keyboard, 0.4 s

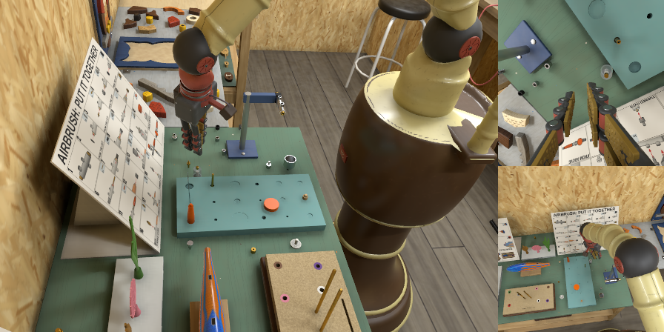R -64 625 741, 0 97 24, -46 21 -86, 19. Base. Camera 713, 7 68 73, 100 -10 0

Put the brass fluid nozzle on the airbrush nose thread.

> a23 f28 s4 k11 e6 x1
